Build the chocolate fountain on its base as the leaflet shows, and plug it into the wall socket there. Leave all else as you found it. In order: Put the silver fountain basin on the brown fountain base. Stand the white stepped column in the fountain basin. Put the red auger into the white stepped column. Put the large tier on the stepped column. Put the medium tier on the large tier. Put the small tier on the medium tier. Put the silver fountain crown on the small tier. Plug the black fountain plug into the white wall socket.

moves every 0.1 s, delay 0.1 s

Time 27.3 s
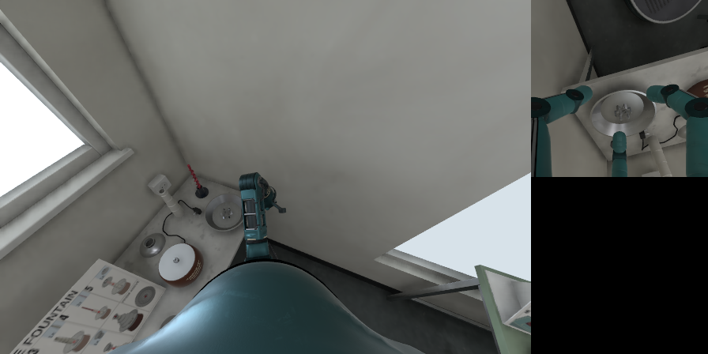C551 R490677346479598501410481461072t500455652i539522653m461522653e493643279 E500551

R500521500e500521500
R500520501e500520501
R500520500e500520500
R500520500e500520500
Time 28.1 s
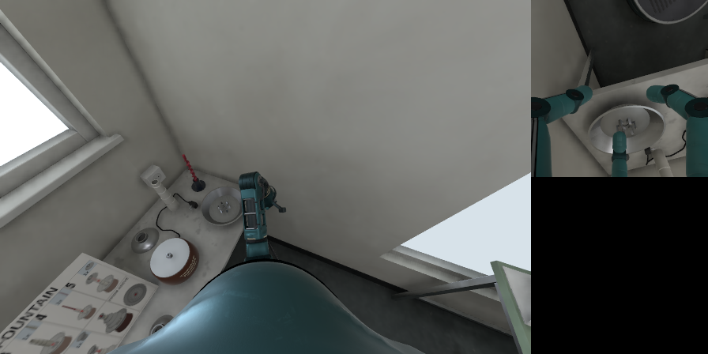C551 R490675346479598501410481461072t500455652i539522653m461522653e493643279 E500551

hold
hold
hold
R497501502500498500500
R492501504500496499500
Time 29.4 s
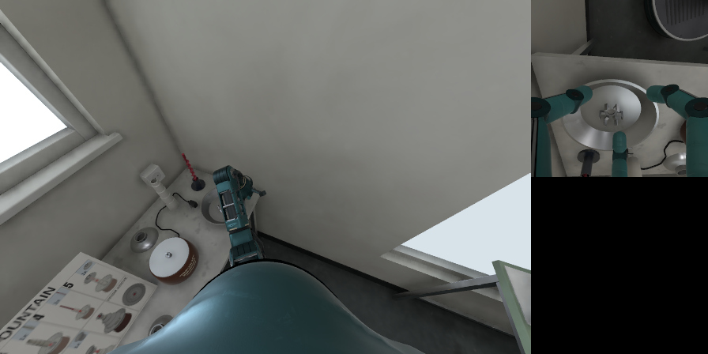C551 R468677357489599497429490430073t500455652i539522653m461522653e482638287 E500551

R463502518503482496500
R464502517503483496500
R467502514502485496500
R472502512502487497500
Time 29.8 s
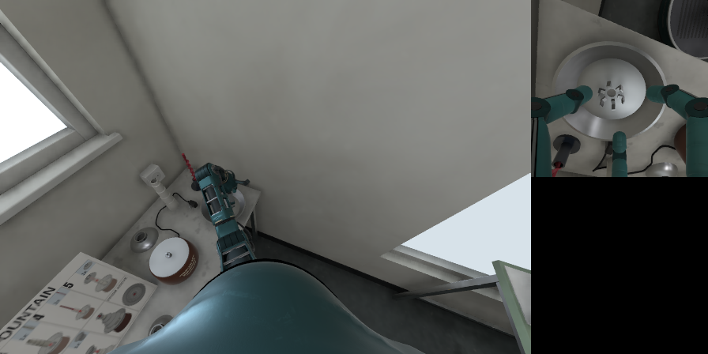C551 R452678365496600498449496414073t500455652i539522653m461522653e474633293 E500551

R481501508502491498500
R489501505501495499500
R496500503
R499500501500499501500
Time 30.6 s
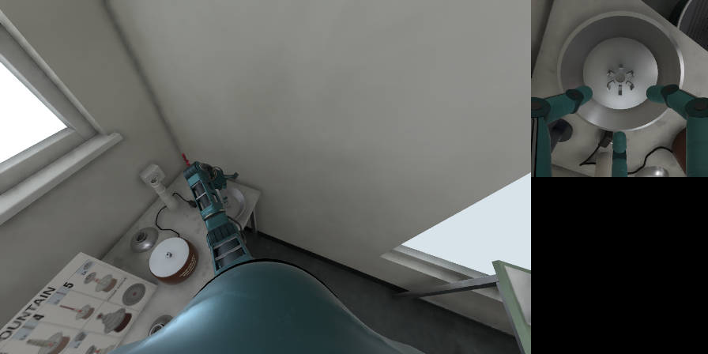C551 R443678369500600499463499407073t500455652i539522653m461522653e469628296 E500551

R500516499501501500500
R500523498
R501529498500501500500
R501531499500502500500
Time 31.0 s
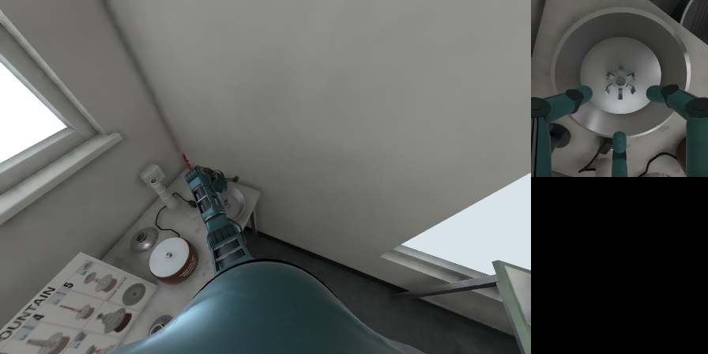C551 R443685369500600500462500407073t500455652i539522653m461522653e469629295 E500551

R500530500
R499527499
R500521500
R500515500
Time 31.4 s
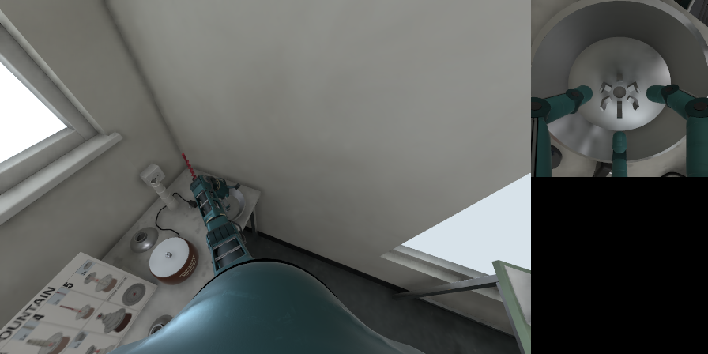C551 R443697368500600500460500408073t500455652i539522653m461522653e468628296 E500551

R500509500
R500505500
R500502500
hold
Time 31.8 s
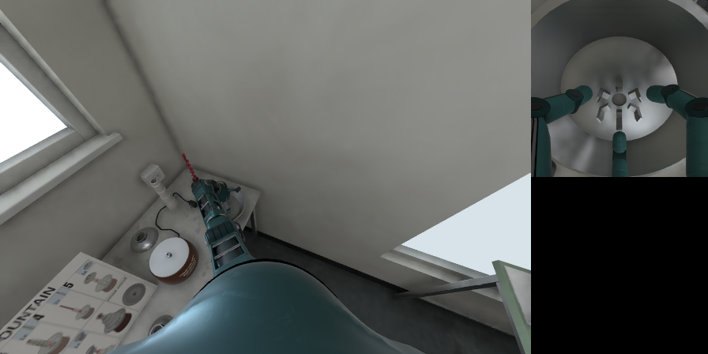C551 R443702368500600500460500408073t500455652i539522653m461522653e468627297 E500551

Rt500503500i498499500m502499500
Rt500505500i496497500m504497500
Rt500505500
Rt500505500i496497500m504497500
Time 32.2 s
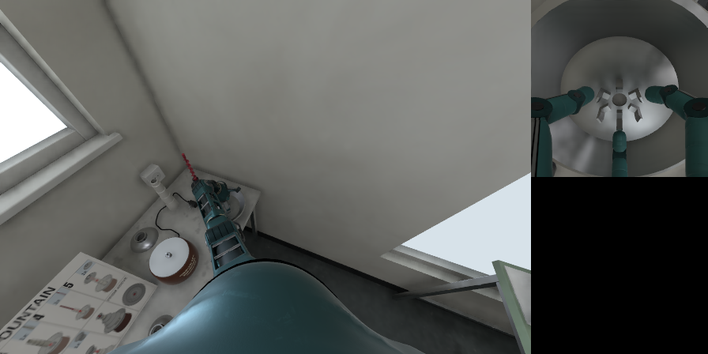C551 R443702369500600500460500408067t500459652i536521653m464521653e468627297 E500551

Rt500505500i496497500m504497500
Rt500505500i495497500m505497500
Rt500499500i499500500
Rt500504499i495497499m505497499
Rt500513496i484491494m515491494
Rt500522493i474485489m525486489
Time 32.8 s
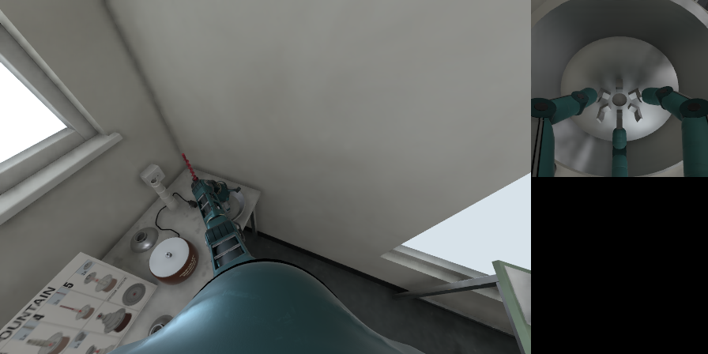C551 R443702369500600500460500408058t500462653i533519653m468518653e468627297 E500551

Rt500524491i472484487m527484487
Rt500523492
Ri473484488
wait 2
R500497500
R500493500
R499485500
R498476498
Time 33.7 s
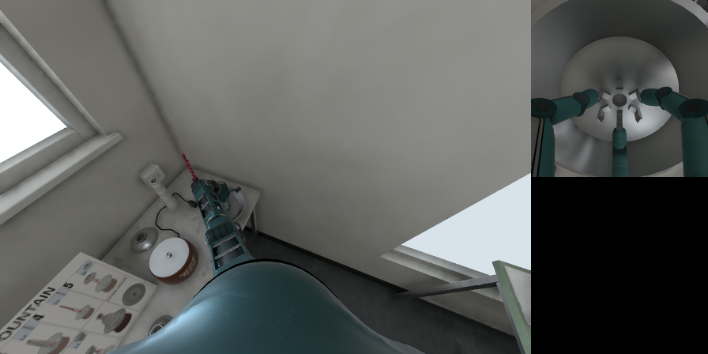C551 R443702368500600500460500408056t500464652i532518652m469518652e468628296 E500551

R495468493500499500500
R490466487500497499500
R482467478500496499500
R477471471499495499500
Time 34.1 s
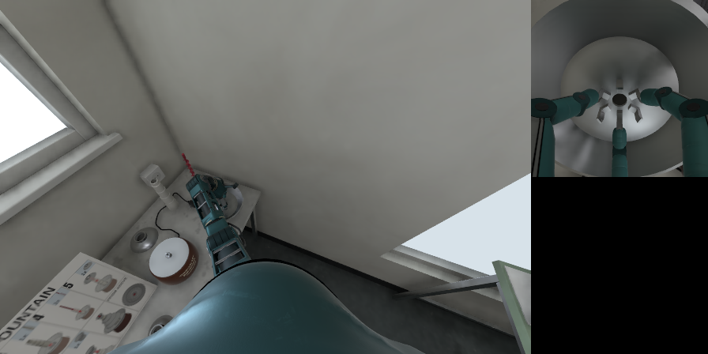C551 R441690366500600500462500407056t500464652i532518652m469518652e468631292 E500551

R474473465499494499500
R473474462499494500500
R472475460499493500500
R473476460499493500500
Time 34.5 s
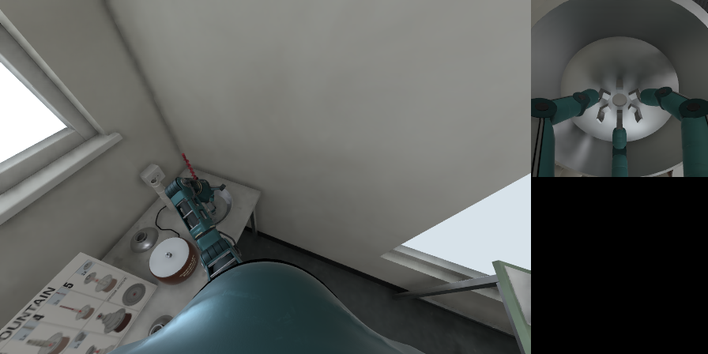C551 R430678352501600500470500405055t500464652i532518652m469518652e465634284 E500551

R474477459499494500500
R475478458499494500500
R475481457499494500500
R475483456499494500500
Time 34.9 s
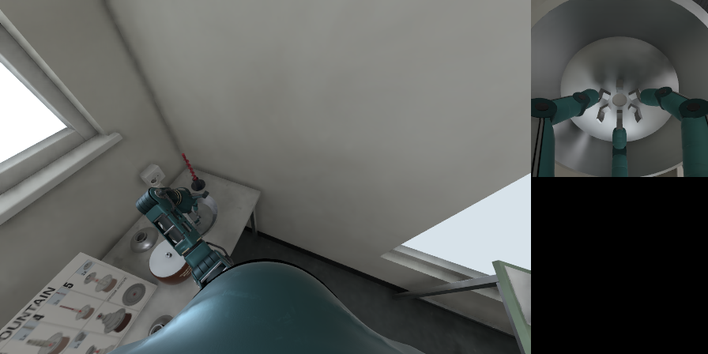C551 R419669334501600500479500402055t500464652i532518652m469518652e461636277 E500551

R475487455499494500500
R476491455500495500500
R478496456500495500500
R481501461500495500500
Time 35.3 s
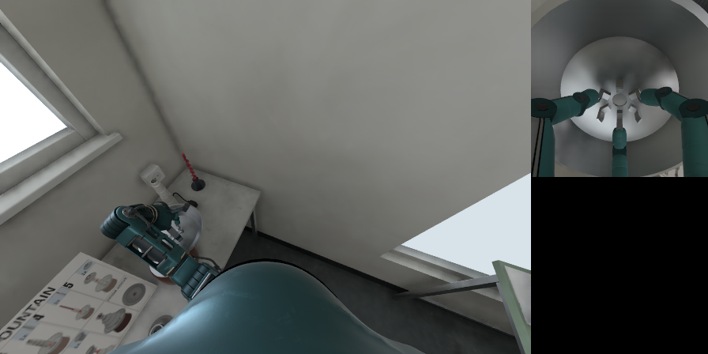C551 R408664315501600500487500401055t500464652i532518652m469518652e456637269 E500551

R487508471500497500500
R491514481500498501500i473483488m526484488
R496516490i473483488
R499515497i473483488
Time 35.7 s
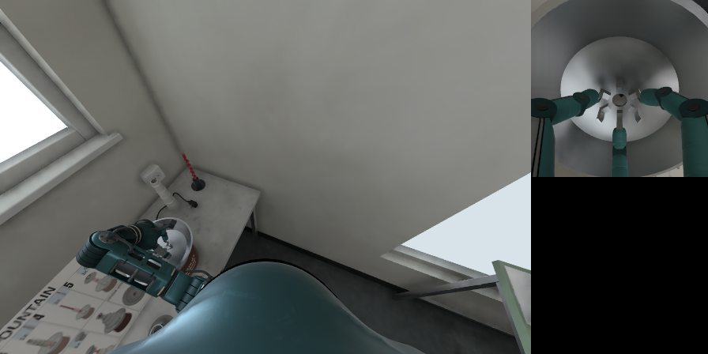C551 R402667302501600500492500400055t500464652i532518652m469518652e456638262 E500551

R500511500i474483488m526484488
R500506500500500500500i474483488m526484488
R500501500i474483488m526484488
Ri474483488m526484488
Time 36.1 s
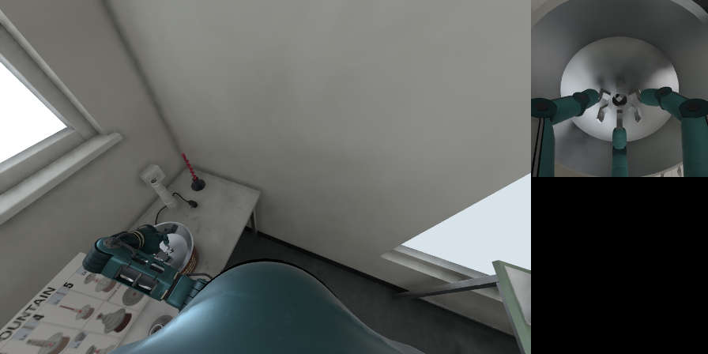C551 R401673301500600500493500400055t500464652i532518652m469518652e457639261 E500551

Ri474483488m526484488
Ri474483488m526484488
Ri474483488m526484488
Ri474483488m526484488
R501499500i474483488m526484488
Ri474483488m526484488
R502500501i474483488m526484488
R502501501i474483488m526484488
R502503501i474483488m526484488
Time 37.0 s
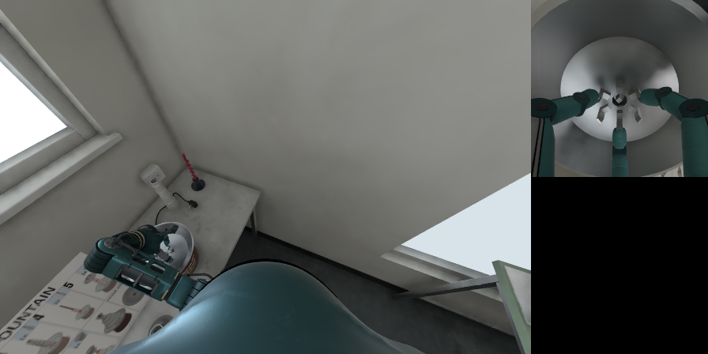C551 R402673302500600500493500400055t500464652i532518652m469518652e458639261 E500551

R502505501i474483488m526484488
R501507500i474483488m526484488
R500508500i474482488m526484488
R501507500i474482488m526484488
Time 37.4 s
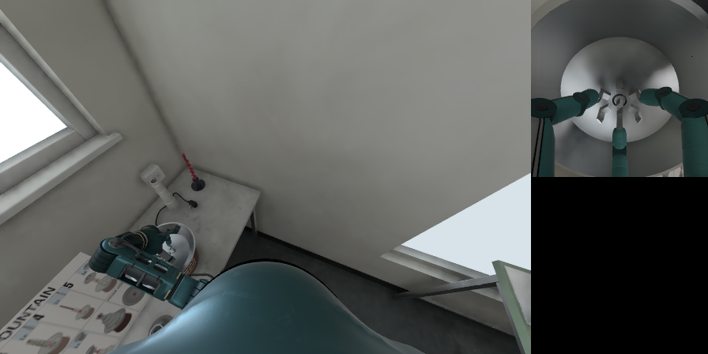C551 R402676302500600500493500400055t500464652i532518652m469518652e459640261 E500551

R501504500i474482488m526484488
R501502500i474482488m526484488
Ri474482488m526484488
Ri474482488m526484488
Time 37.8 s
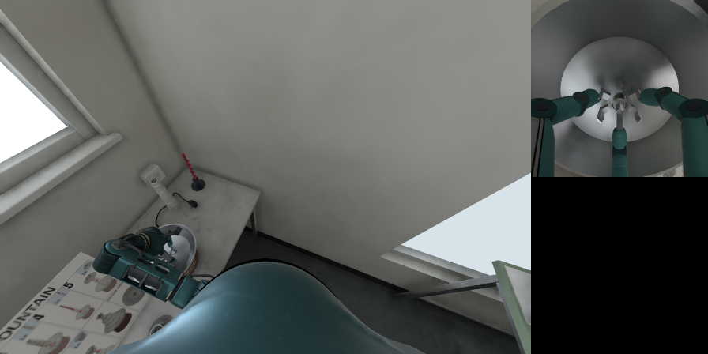C551 R402678302500600500493500400055t500464652i532518652m469518652e459640261 E500551

R500499500i474482488m526484488
Ri474482488m526484488
R501500500t500517495i480486492m520488492
Rt500506498i493495498m507496498
Rt500499500i501500500m499500500
Rt500499500
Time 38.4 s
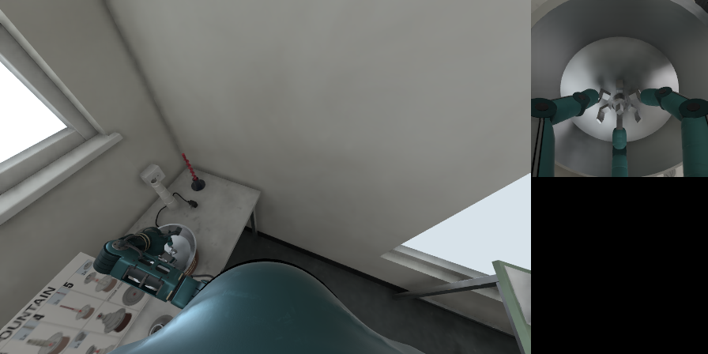C551 R402679302500600500493500400057t500463652i532519652m468518652e459641261 E500551

Rt500498500i501501500m499501500
Rt500498500i502501500m499501500
Rt500496500i504502500m496502500
Rm495503500
Rm496502500
Rm498501500
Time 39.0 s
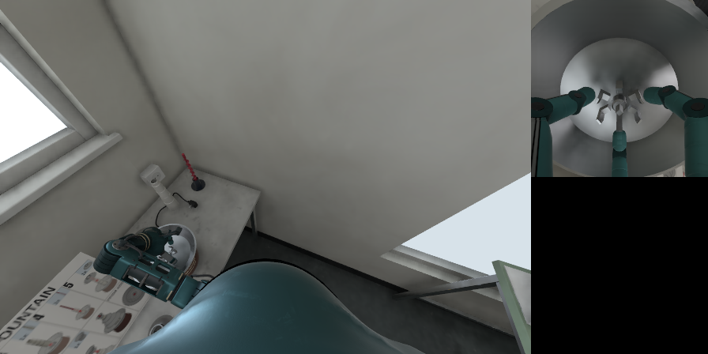C551 R402679302500600500493500400066t500458652i536521652m464521652e459640261 E500551

Rt500499500
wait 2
R500495500
R500488500
R500479502
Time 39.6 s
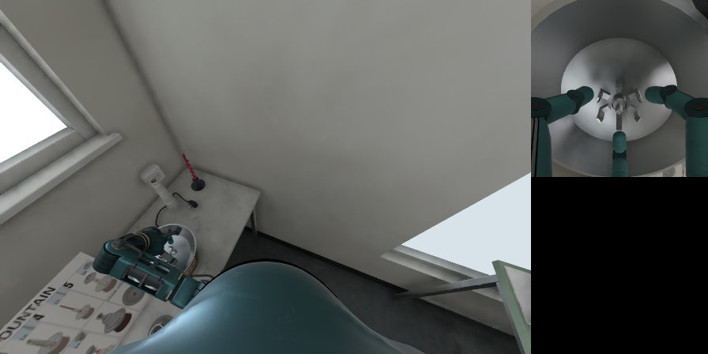C551 R402677302500600500493500400069t500457652i537521652m462522652e459640261 E500551

R502472506500501500500t500502500i498499500m502499500
R506469515500503500500t500508500i496498500m507496500
R509470525500505500500t500510500m509495500
R513475535500507499500t500504500i496498500m504498500
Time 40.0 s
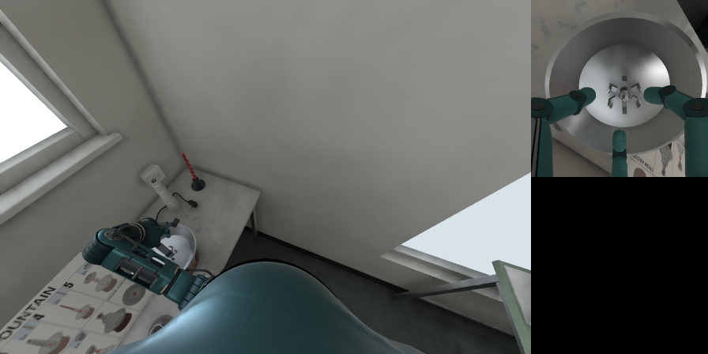C551 R404665307500600500490500401062t500462652i535520652m466520652e456638264 E500551

R516481542499508499500t500503500i496498500m504498500
R517484547499508499500i496498500
R518485547500509500500t500501500i499500500m501500500
R519485547501509500500t500506499i493496498m508496498
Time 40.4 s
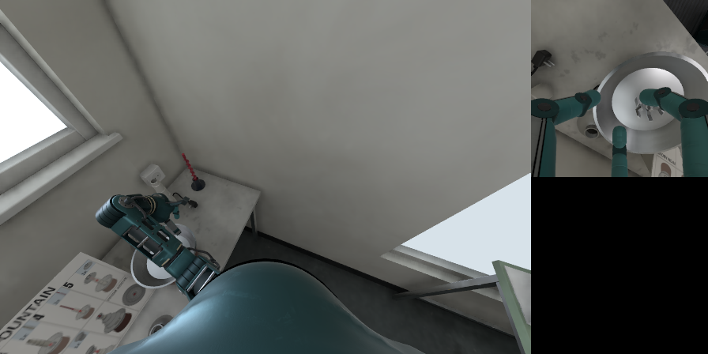C551 R411657324501600499479499402052t500466652i531518652m471517652e454633274 E500551

R519485547501509500500t500501500i499499500m501500500
R519484547500509500500t500505499i493496499m506496499
R519484546500509500500t500498501i501501501m497502501
R520484546501509500500t500498501
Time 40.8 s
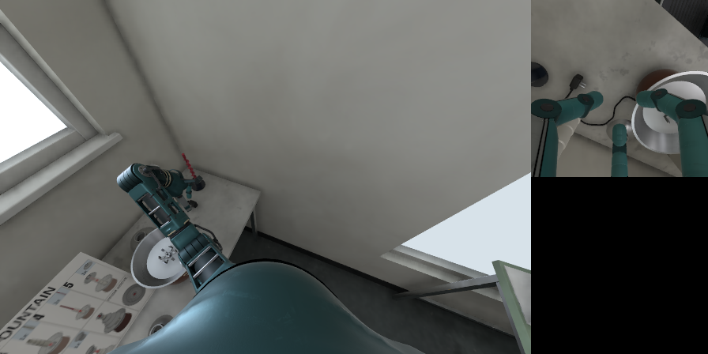C551 R419651345501600499465499406043t500470652i526515651m475515651e453626287 E500551

R520485546501509500500
R521484546501509500500
R520484545501508500500
R518486539501507501500
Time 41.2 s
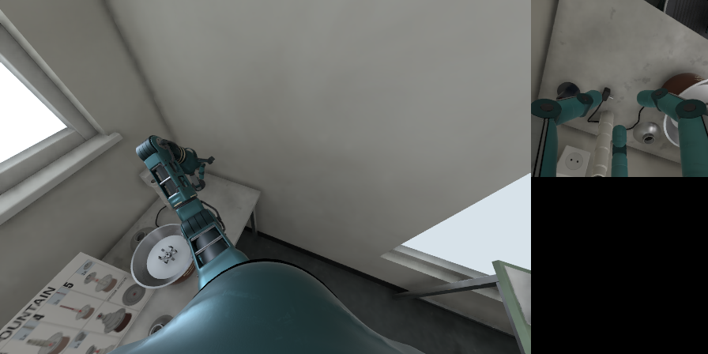C551 R428644364501600499453500412049t500467653i528516652m471516652e455616300 E500551

R516488533501506501500
R511491523501504500500
R507494513501503500500
R503497506
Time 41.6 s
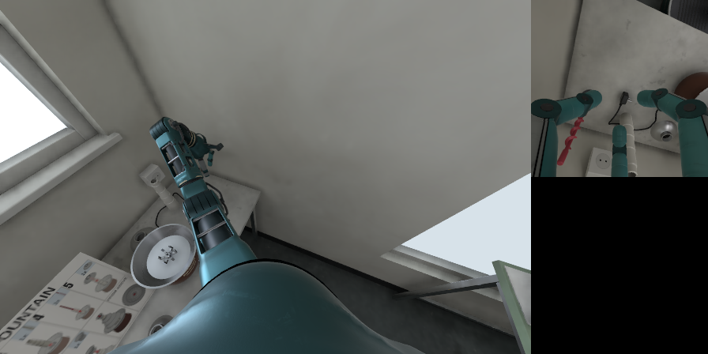C551 R434640376500600499447499415049t500467653i528516652m471517652e457606309 E500551

hold
hold
hold
B502500504
B508500515
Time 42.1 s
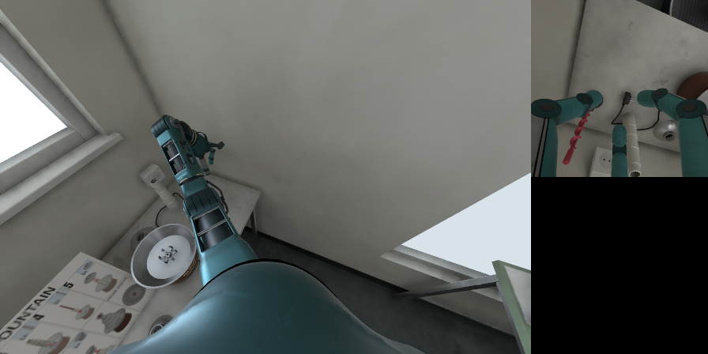C551 R434639378500600500446500416049t500467653i528516652m471517652e457605310 E500551

B516500532
R498502501 B523501548
B530502560
B534502567
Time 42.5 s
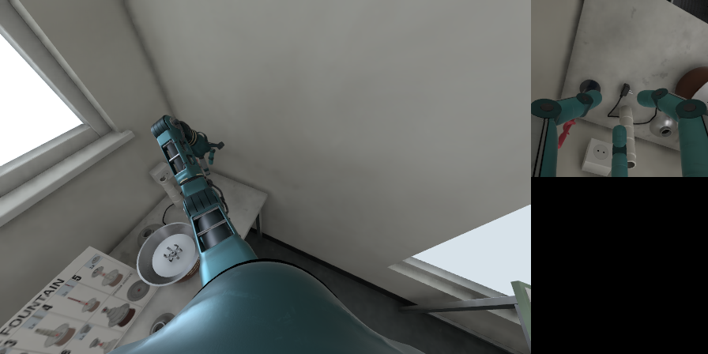C551 R434639378500600500446500416049t500467653i528516652m471517652e457605311 E500551

B535502569
R499499499 B534502569
B532502564
R500499499 B527502553
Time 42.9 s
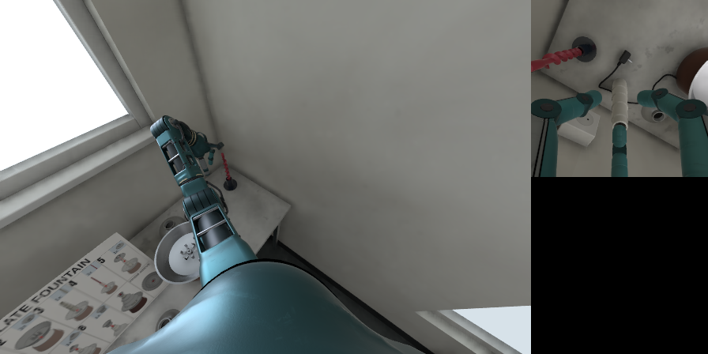C551 R434639377500600500446500416049t500467653i528516652m471517652e457605309 E500551

B520501538
B512501522
R502498499
R503498498
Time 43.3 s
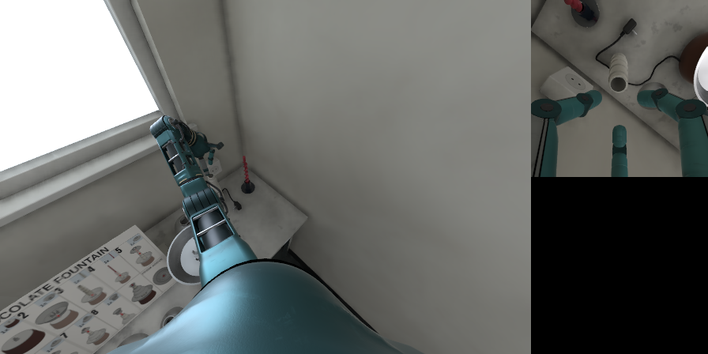C551 R434640377500600500446500416049t500467653i528516652m471517652e457605309 E500551

hold
hold
hold
R501504502
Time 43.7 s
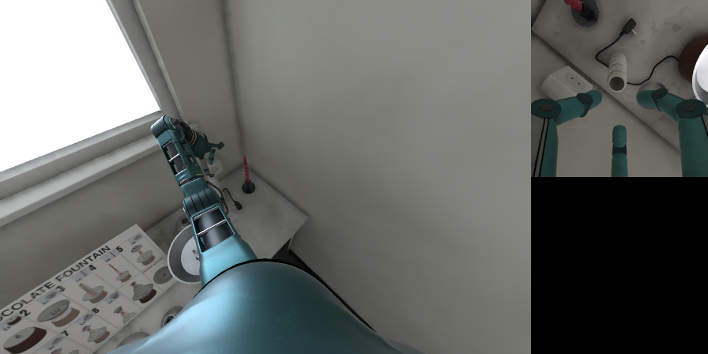C551 R434639378500600500446500416049t500467653i528516652m471517652e457605310 E500551

R503508501
R506514501
R507521501
R506526502
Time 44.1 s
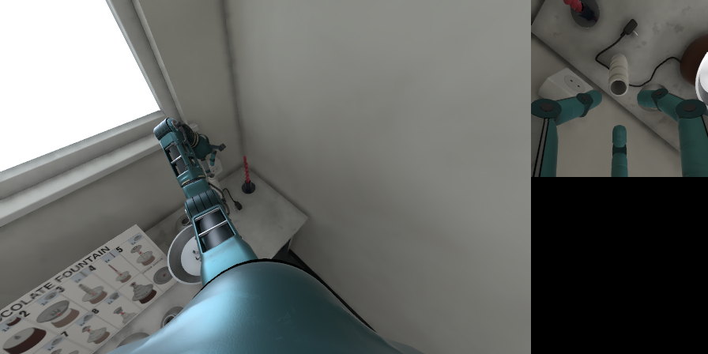C551 R435643378500600500446500416049t500467653i528516652m471517652e458607310 E500551

R505530502
R503529501
R501526500
R500521500
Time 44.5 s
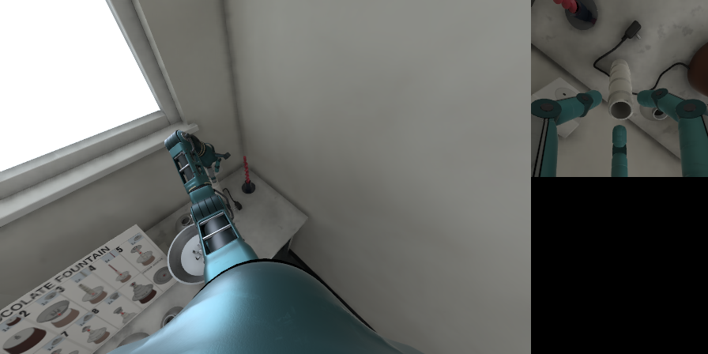C551 R438655378500600500446500416049t500467653i528516652m471517652e461611308 E500551

R500516500
R500510500
R500506500
hold
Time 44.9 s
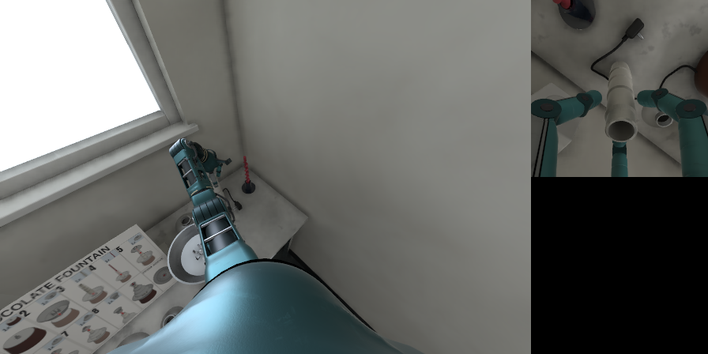C551 R438662378500600500446500416049t500467653i528516652m471517652e461613307 E500551

hold
Rt500503500i498499500m502499500
Rt500506500i496498500m504498500
hold
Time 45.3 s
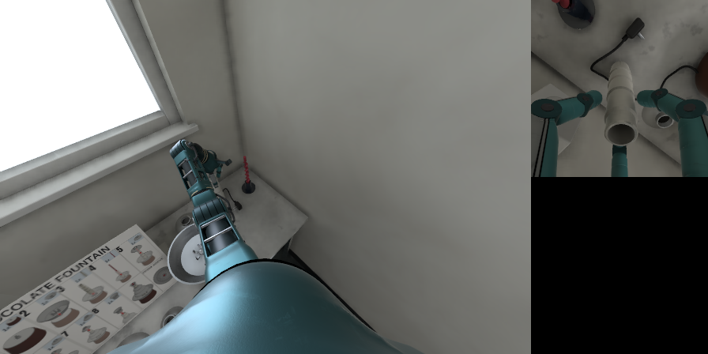C551 R438662378500600500446500416047t500469653i528516652m472516652e461613307 E500551

Rt500506499i496498500m504498500
Rt500506500i496498500m504498500
Rt500505500i496498500m504498500
Rt500504500i496498500m504498500
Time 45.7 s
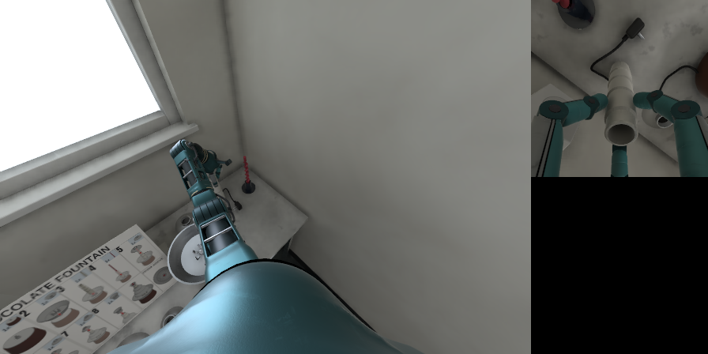C551 R438662378500600500446500416035t500476652i523514652m477513652e461613307 E500551

Rt500499500i501500500m504498500
Rt500502500i499499500m501500500
Rt500510496i489493495m510494495
Rt500517493i480488490m517490491
Rt500516492i480488489m518490490
Rt500515493i481489490
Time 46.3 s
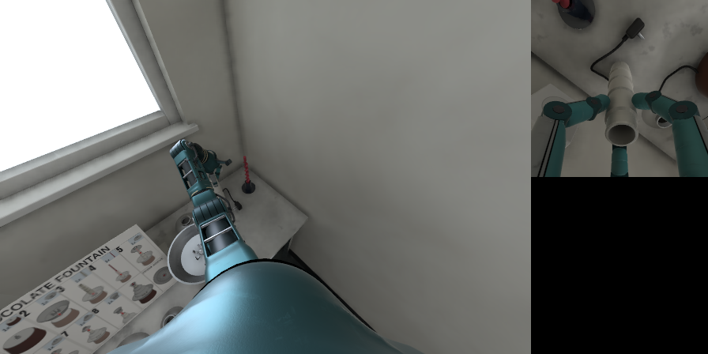C551 R438662378500600500446500416030t500479652i522513652m479512652e461613307 E500551

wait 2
R500497500
R500494500
R499487500
R499481498
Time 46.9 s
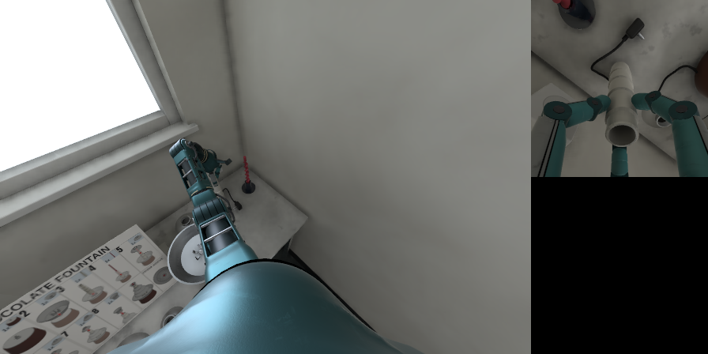C551 R438661378500600500446500416029t500479652i522513652m480512652e461613307 E500551

R499475493500498500500t500515493i480488490m519489490
R498472487499497500500t500517491i477487487m522488488
R496474478499495500500t500519490i475485485m524487486
R495476472499493500500t500520489i474485484m525486485
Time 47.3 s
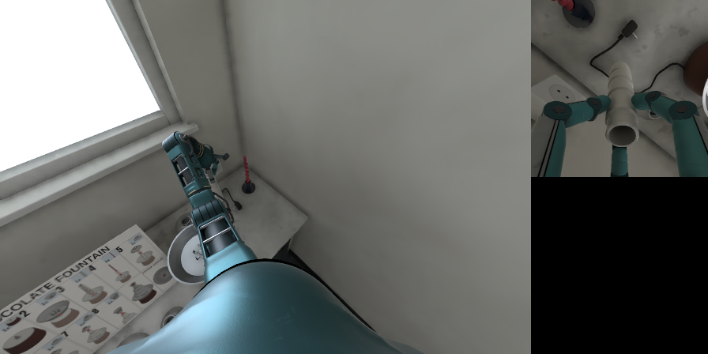C551 R437651374500600500449500414029t500479652i522512652m480512652e460613306 E500551

R495481470499493500500t500520490
R495484473499493500500i474485485m525486485
R497490480499495500500
R498494487499497500500
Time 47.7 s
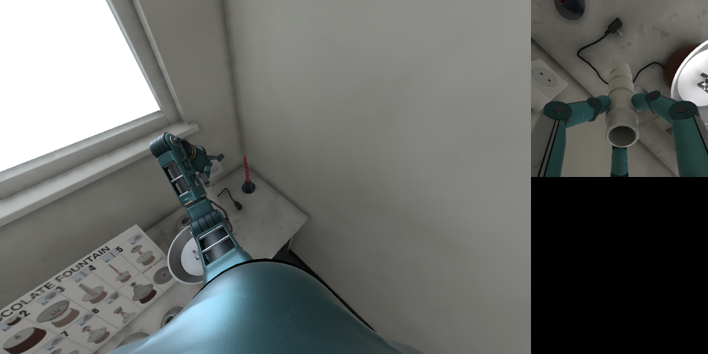C551 R434643363500600499458499409029t500480652i521512652m480512651e460619301 E500551

R500497494
R500498498
hold
hold
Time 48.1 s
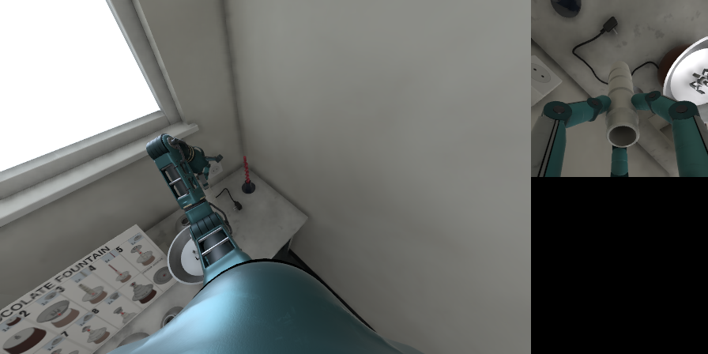C551 R434642360500600499459499409029t500480652i521512652m480512651e459620299 E500551

R500498500
R500493500e500493500
R500486500e500486500
R500479500e500480500
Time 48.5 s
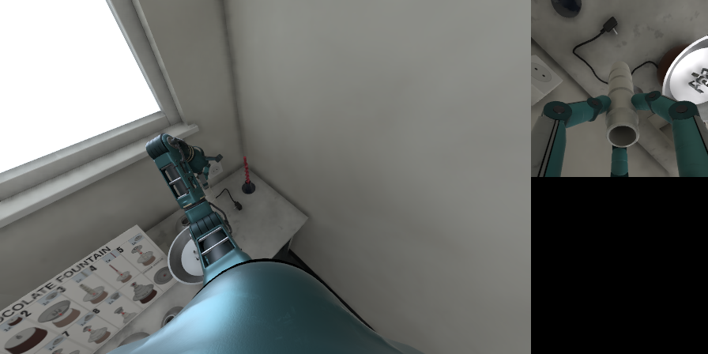C551 R434642360500600499459499409029t500480652i521512652m480512651e459621299 E500551

R500474499e499477501
R500473500e499476501
R501475500m526487485e499477501
R501477500m526487485e500479500
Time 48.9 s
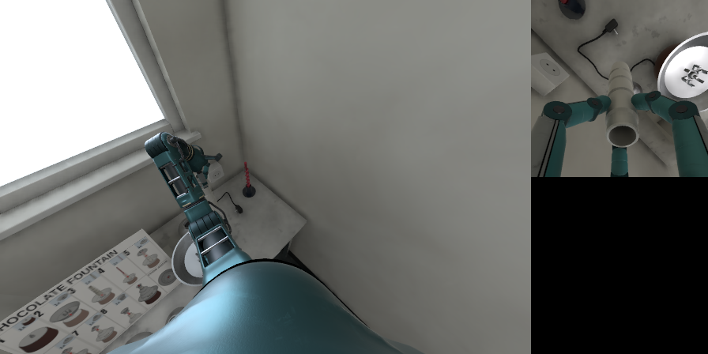C551 R434641361500600499459499409029t500480652i521512652m480512651e459620300 E500551

R500478500m526487485e500479500
R500479499m526487485e500479500
R500479499m526487485e500479499
R500479499i473485485m526487485e500479500
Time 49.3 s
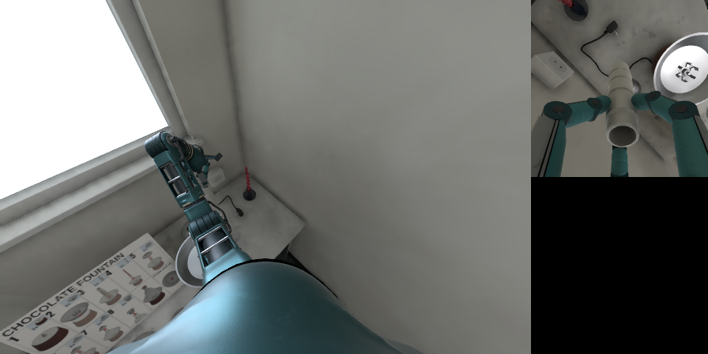C551 R434641360500600499459499409029t500480652i521512652m480512651e459620300 E500551

R500478500i473485485m526487485e500479500
R501478500i473485485m526487485e500479500
R501479500i473485485m526487485e500479500
R500482500i473485485m526487485e501480499
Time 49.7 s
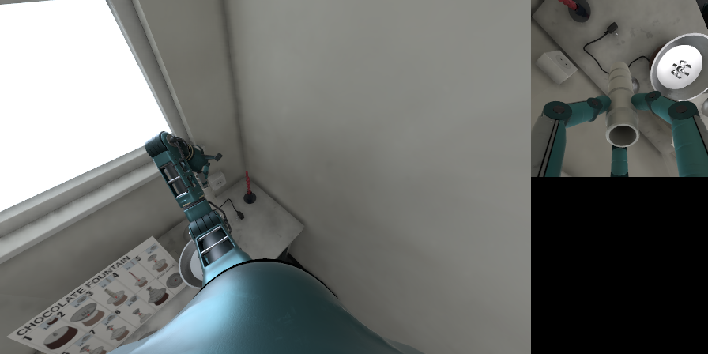C551 R434641360500600499459499409029t500480652i521512652m480512651e459620300 E500551

R500487500i473485485m526487485e501484498
Ri473485484m526487485
R500498499i473485484m526487485
Ri473485484m526487485
